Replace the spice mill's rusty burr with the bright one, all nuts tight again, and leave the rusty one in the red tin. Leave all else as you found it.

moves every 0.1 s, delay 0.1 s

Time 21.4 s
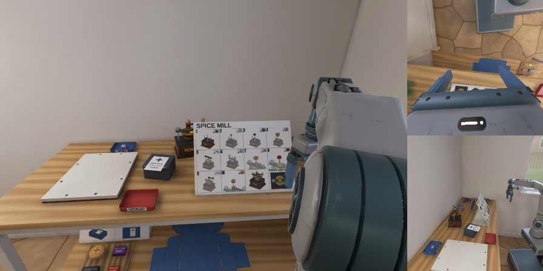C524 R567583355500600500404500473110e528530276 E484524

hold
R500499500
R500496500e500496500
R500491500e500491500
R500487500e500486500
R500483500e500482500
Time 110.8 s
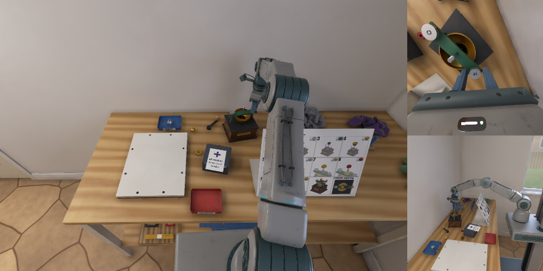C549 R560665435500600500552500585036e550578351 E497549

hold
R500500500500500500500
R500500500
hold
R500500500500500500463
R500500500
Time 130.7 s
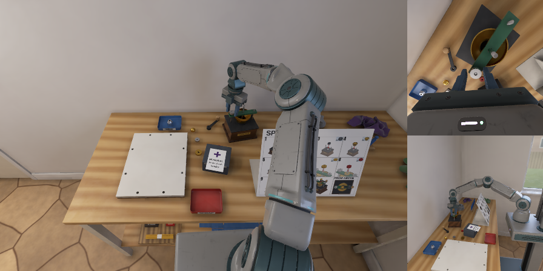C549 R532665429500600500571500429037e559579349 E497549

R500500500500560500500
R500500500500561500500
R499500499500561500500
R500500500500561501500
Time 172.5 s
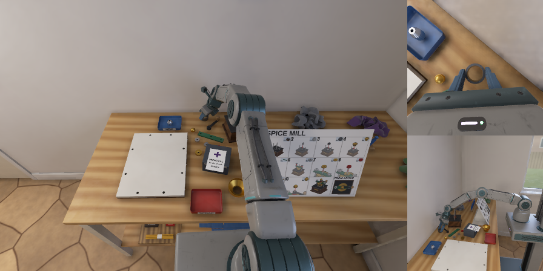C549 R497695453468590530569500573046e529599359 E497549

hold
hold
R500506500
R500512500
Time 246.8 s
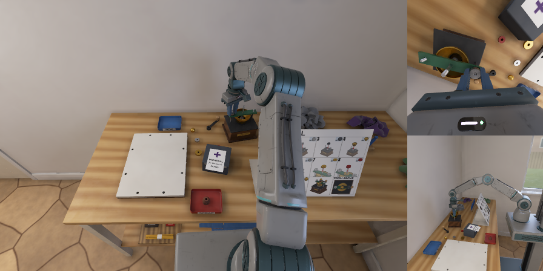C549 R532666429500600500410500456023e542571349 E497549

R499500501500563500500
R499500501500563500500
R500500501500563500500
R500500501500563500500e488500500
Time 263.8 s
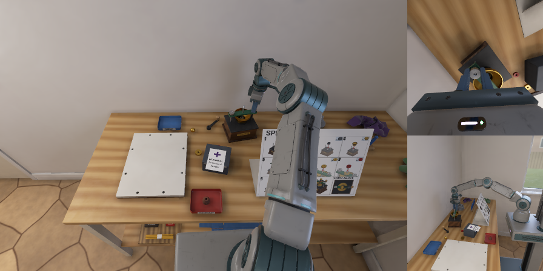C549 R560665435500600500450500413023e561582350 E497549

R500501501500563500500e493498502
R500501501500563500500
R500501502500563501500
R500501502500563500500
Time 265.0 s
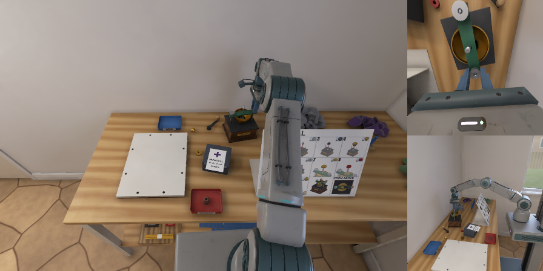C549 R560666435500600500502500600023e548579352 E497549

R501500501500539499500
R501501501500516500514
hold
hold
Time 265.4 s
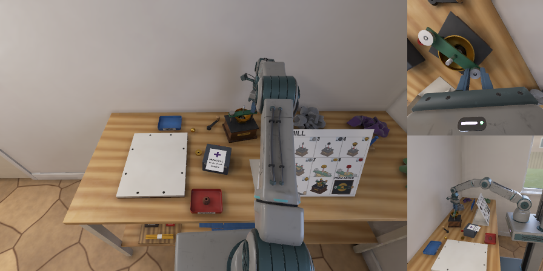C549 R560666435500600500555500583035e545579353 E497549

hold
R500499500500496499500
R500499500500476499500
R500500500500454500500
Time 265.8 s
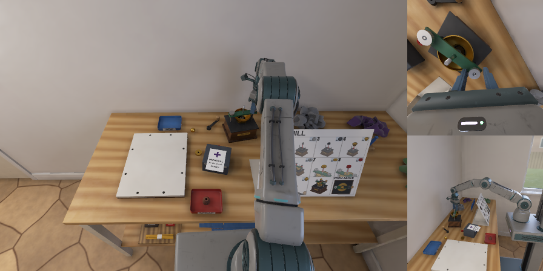C549 R561666435500600500554500584037e545579353 E497549

R500500499500441500500e515500498
R500500500500439500500
R500499500500439500500
R500499500500439500500
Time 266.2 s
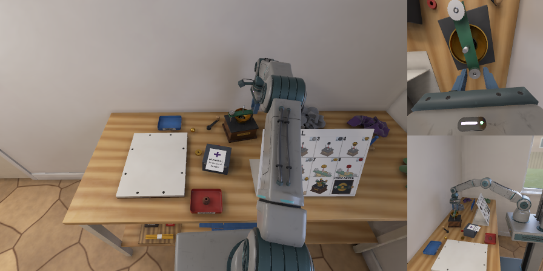C549 R560666435501600500484500599037e549579352 E497549

R500500500500439500500
R500500500500439500500
R499500500500439500500
R500500500500439500500
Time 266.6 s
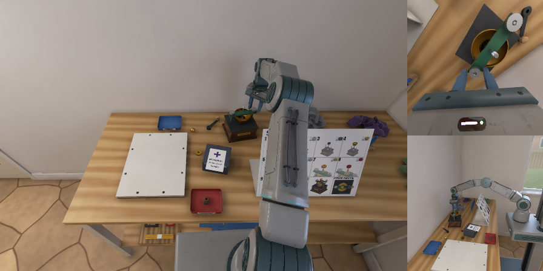C549 R560665435500600500415500553037e553580351 E497549

R500500499500439500500
R500500500500439500500
R500499500500438500500
R500499500500438500500
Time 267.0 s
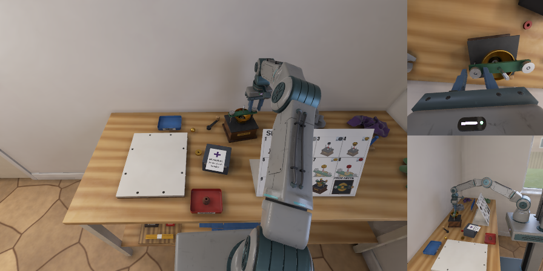C549 R560665435500600500404500471037e557581350 E497549

R500500500500439500500
R500500500500439500500e512505497
R500500500501439500500
R500499500501439500500
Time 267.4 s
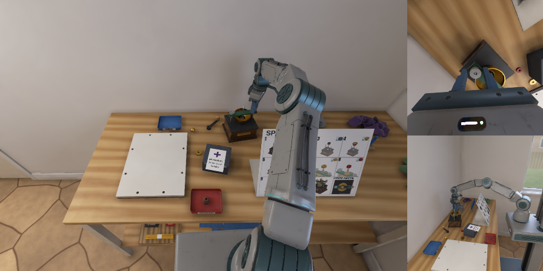C549 R560665435500600500460500409037e561583350 E497549

R500500499500439500500
R500500500500439499500
R501500500500439500500
R500500500500443500500
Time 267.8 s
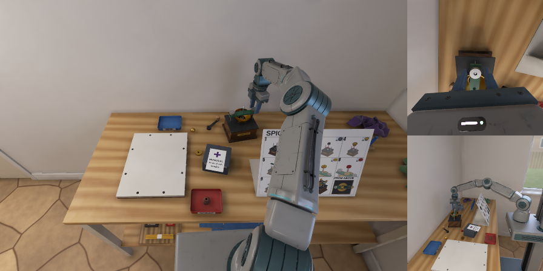C549 R561666435500600500543500409037e565584349 E497549

R499500500500462500500
hold
hold
hold
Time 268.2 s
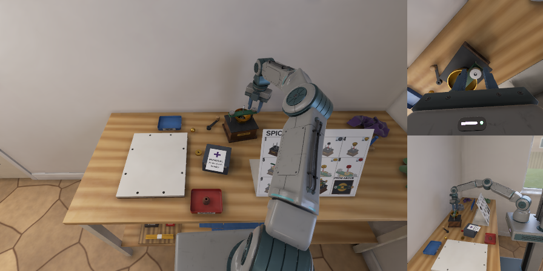C549 R560665435500600500584500445037e567586349 E497549

R500500500500500500463
hold
hold
hold
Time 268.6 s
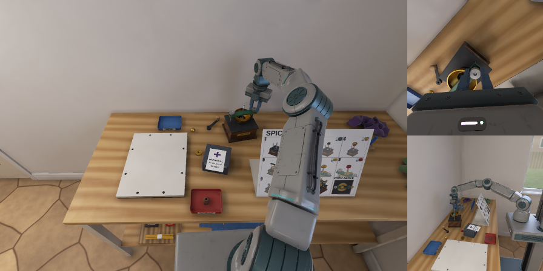C549 R560665435500600500584500445023e567586349 E497549

R500500500500513500500
R500500500500537500500
R500500500500555500500e495496500
R500500500500562500500
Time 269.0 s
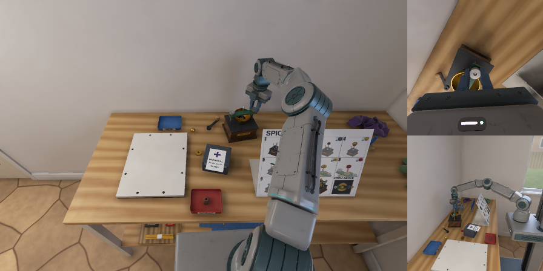C549 R560665435500600500562500422023e566585349 E497549

R500500500500563500500
R500500501500563500500
R499500501500563500500
R499500501500563500500
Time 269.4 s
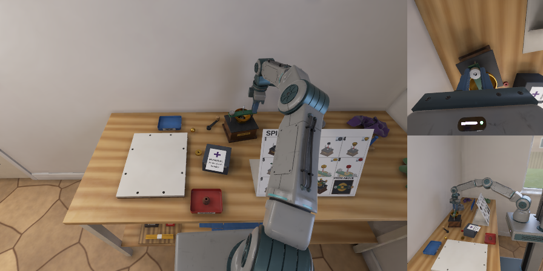C549 R561665435500600500480500402023e563583350 E497549

R500500501500563500500
R500500501500563500500e493497501
R500500501500563500500
R500500501500563500500
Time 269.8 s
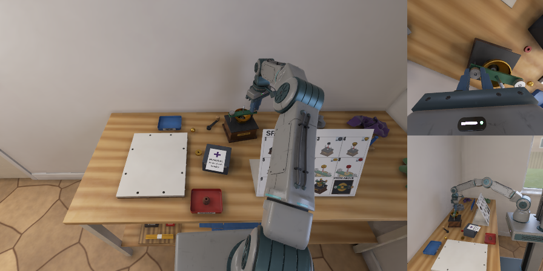C549 R561666435500600500411500454023e559581350 E497549

R500500501500563500500
R500500502500563500500
R500500502500563500500
R500500502500563500500
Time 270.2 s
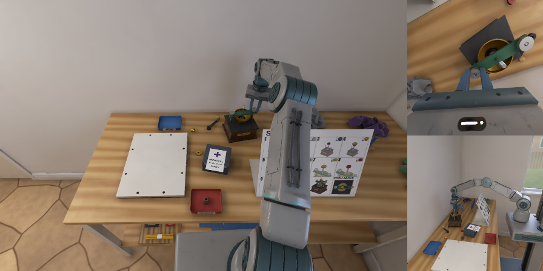C549 R560666435500600500408500539023e555580351 E497549

R501500501500563500500
R501500501500563500500
R501500501500563500500
R501500501500563500500
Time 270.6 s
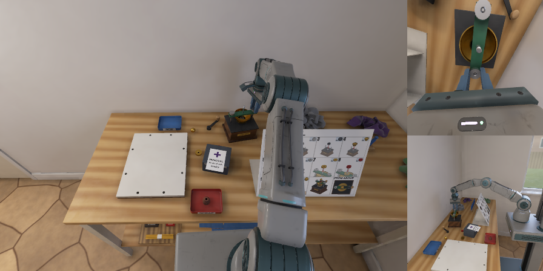C549 R560666435500600500471500596023e550579352 E497549

R501500501500563500500e492501502
R501500501500563500500
R501500501500550500500
R501500500500527500500
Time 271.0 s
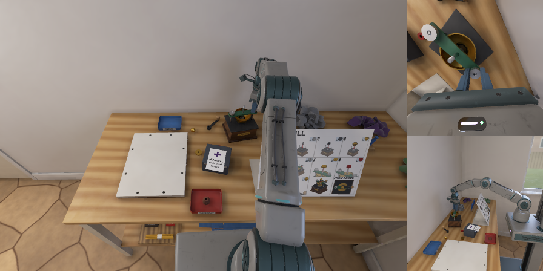C549 R560665435500600500554500584023e546579352 E497549

R501500500500508500514
hold
hold
hold
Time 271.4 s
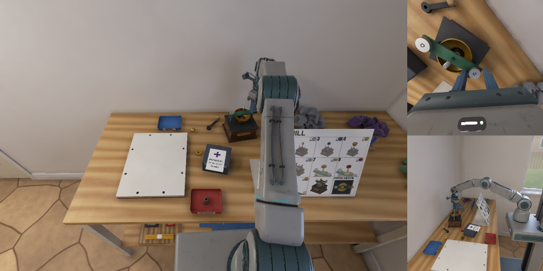C549 R560665435500600500565500576037e545579352 E497549

R500500500499487500500
R500500500500465500500
R500500500500447500500
R500500500500440500500
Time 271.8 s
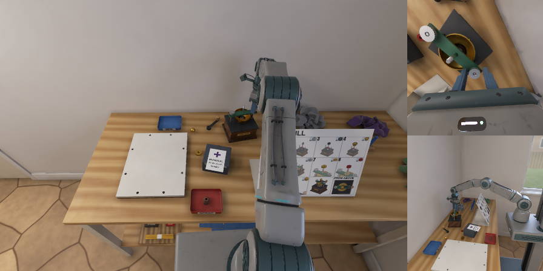C549 R561666435500600500540500592037e546579352 E497549

R500500500500438500500
R500500500500438500500
R500499500500439500500
R500500500500439500500
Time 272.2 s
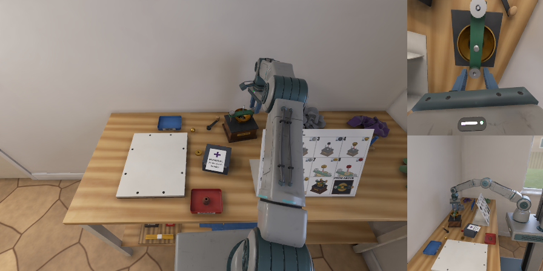C549 R560665435500600500456500590037e550579352 E497549

R500501500500439500500
R500500499500439500500
R500499500500439500500e514503497
R500500500501439500500
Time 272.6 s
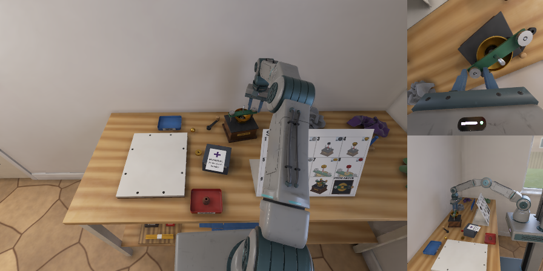C549 R560665435500600500403500526037e554580351 E497549

R500500500500439500500
R500500500500438500500
R500500500500438500500
R500500500500439500500
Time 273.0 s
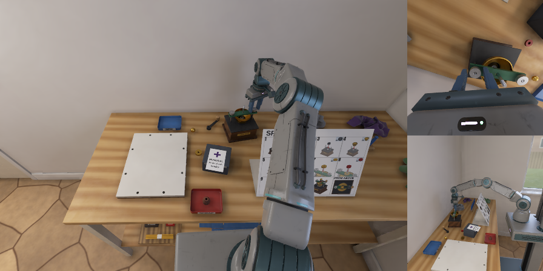C549 R561666435500600500417500444037e559581350 E497549

R500500500500439500500
R500500500500439500500
R500500500500439500500
R500500500501439500500
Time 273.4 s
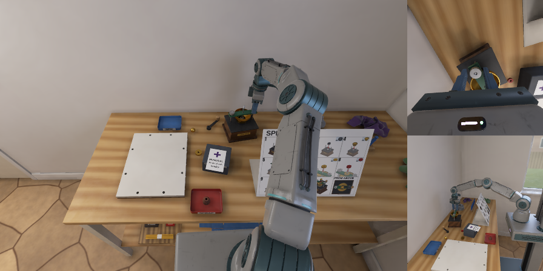C549 R560666435500600499488499401037e562583350 E497549

R499500500501451500500
R500500500500474500500
hold
R500500500
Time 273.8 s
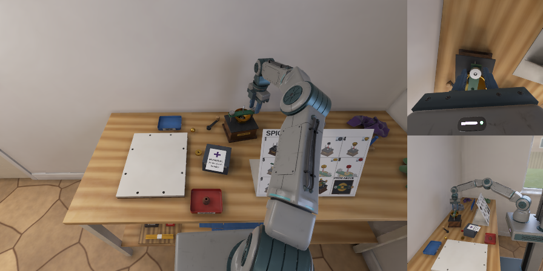C549 R560666435500600500542500409037e565584349 E497549

hold
R500499500500497500500
R500500500500477500500
R500500500500458500500e509506498
R500500499500465500500
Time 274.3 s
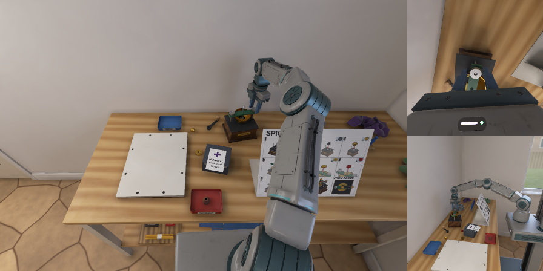C549 R560666435500600500552500415037e565585350 E497549

hold
R500500500
R500500500501500500500
hold
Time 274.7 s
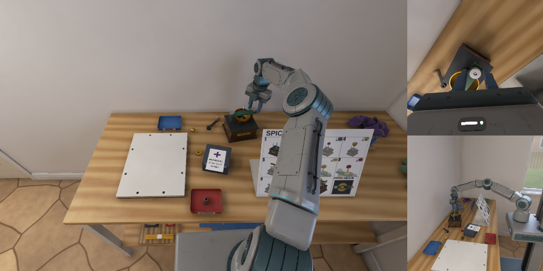C549 R560666435500600500576500434037e567586349 E497549

R500500500500500500500
R499500500499500500463
hold
hold
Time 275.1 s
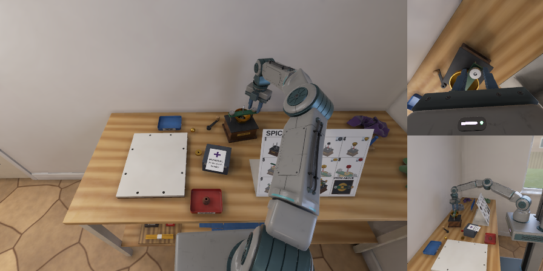C549 R560666435500600500576500435037e567586349 E497549

hold
R500500500501513500500
R500500500501537500500
R500500500500555500500
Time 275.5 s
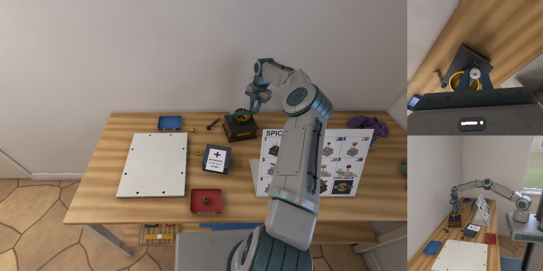C549 R560666435500600500572500431023e567586349 E497549

R500500500500562500500
R500500500500563500500
R500500501500563500500
R500500501500563500500
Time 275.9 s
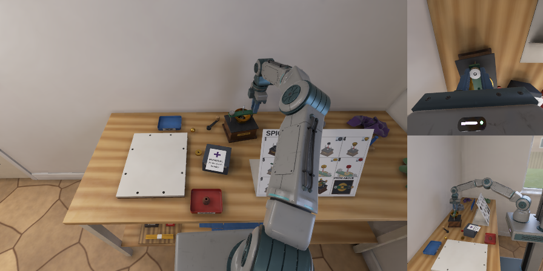C549 R560666435500600500499500400023e563583350 E497549

R500500501500563500500
R500500501500563500500
R500500501500563500500e493497500
R500500501500563500500
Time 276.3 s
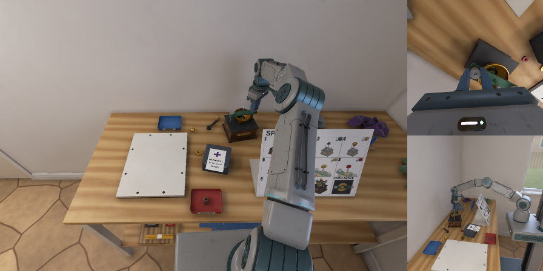C549 R560666435500600500422500437023e559581350 E497549

R500500501500563500500
R500500501500563500500
R500500501500563500500
R500500501500563500500
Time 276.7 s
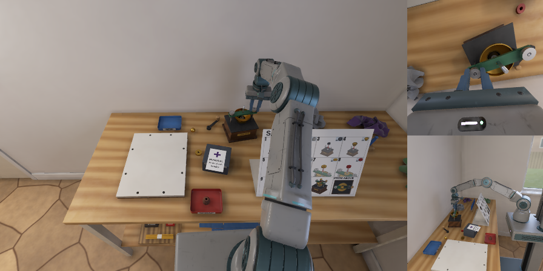C549 R560666435500600500402500520023e555580351 E497549

R500500501500563500500
R500500501500563500500
R501500501500563500500
R501500501500563500500
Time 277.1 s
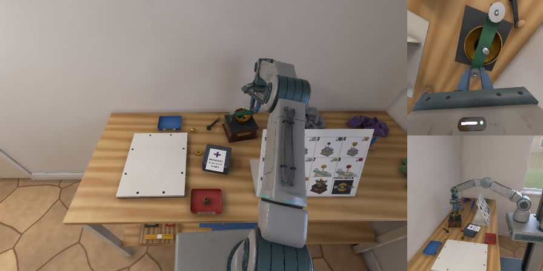C549 R560666435500600500453500588023e551579352 E497549

R501500501500563500500
R501500501500563500500
R501500501500563500500e492501501
R501500500500550500500
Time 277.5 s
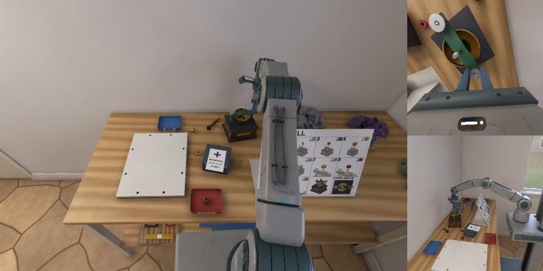C549 R560666435500600500538500592023e546579352 E497549

R501500500500526500500
R501500500500508500514
hold
R500500500
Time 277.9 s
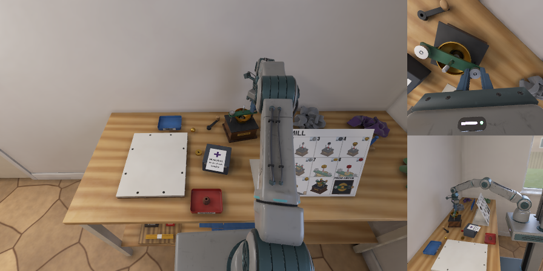C549 R561665435500600500575500566031e544579352 E497549

hold
R499500500500487500500
R500500500500464500500
R500500500500446500500
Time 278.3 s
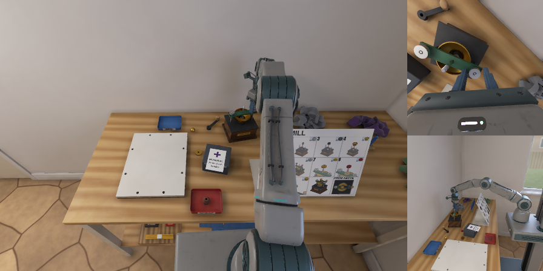C549 R560665435500600500571500570037e544579352 E497549

R501500500500439500500
R500500500500439500500
R500500500500439500500
R500500500500439500500
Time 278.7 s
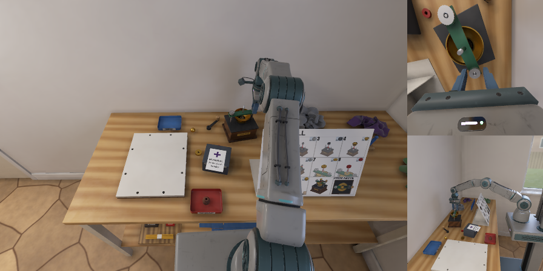C549 R561666435500600500500500600037e548579352 E497549

R500500500500439500500
R500500500500439500500
R500500500500439500500
R500500499501438500500
